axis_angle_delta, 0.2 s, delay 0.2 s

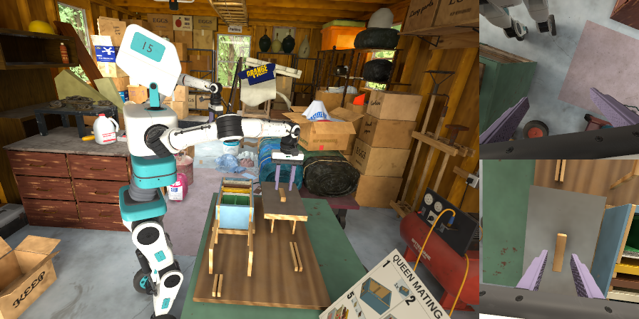R 526 -414 174, 0 0 -100, -88 47 0, 48. L 439 199 266, 0 0 -100, 0 100 0, 128. Base. Camera -101 -1201 689, 42 83 -37, 90 -44 5

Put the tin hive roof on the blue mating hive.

right position: 0.0 0.0 -0.6; rotation: -0.38 -0.85 -0.37 0.2
left position: 0.0 0.0 0.0
base: 0.0 0.0 0.0
